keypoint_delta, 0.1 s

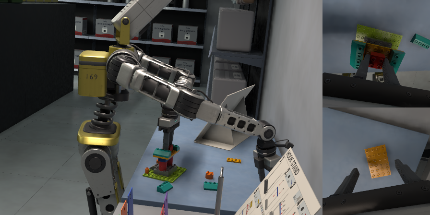R 437 610 1481, 24 97 10, 35 0 -94, 87. L 67 559 1673, 0 100 0, -38 0 -92, 30. Base. Camera 675, 2 23 97, 100 -7 0

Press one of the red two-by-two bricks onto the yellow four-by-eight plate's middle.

R500500500 L499501500504500510497500492 B500500500
